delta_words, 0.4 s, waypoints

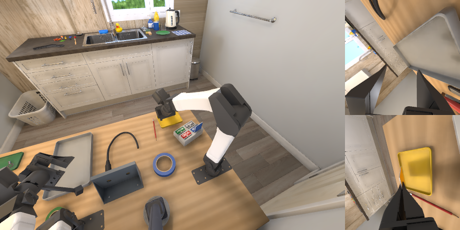R -12 555 557, -19 80 57, 33 60 -73, 1. L -444 538 214, -26 50 83, -57 61 -55, 75. Camera 1406, 0 73 69, 100 0 0

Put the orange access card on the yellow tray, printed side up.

R left 2 away 4 tipaway 1 cw 1 tipleft 1 close 1
